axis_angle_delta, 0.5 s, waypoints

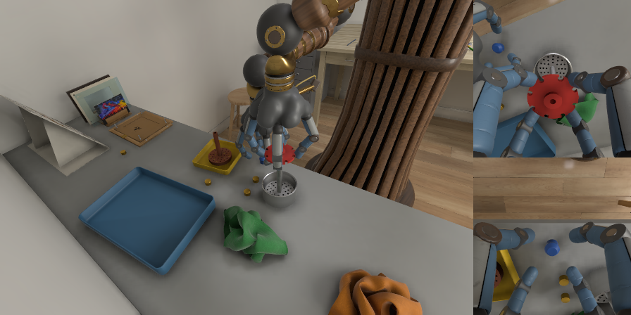R 620 -139 47, 0 0 -100, 57 82 0, 78, tips 0 -49 179, 49 0 178, 0 48 179, -49 0 179. L 702 -3 174, 0 0 -100, -58 81 0, 69, tips 0 46 179, 44 1 179, 0 -43 178, -45 0 178. Camera 1059 283 564, -46 -60 -66, -73 68 -12

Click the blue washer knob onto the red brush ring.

right position: 0.1 0.1 -0.1; rotation: -0.07 -1.00 -0.02 0.1; gripper: 7.7; thumb: 0.0 0.1 0.0; index: 0.0 0.0 0.0; middle: 0.0 0.0 0.0; ring: 0.0 0.0 0.0
left position: -0.1 0.0 -0.2; rotation: -0.61 -0.78 -0.13 0.2; gripper: 5.4; thumb: 0.0 -0.8 -0.3; index: -1.0 0.0 -0.3; middle: -0.1 1.4 -0.5; ring: 1.0 -0.1 -0.3
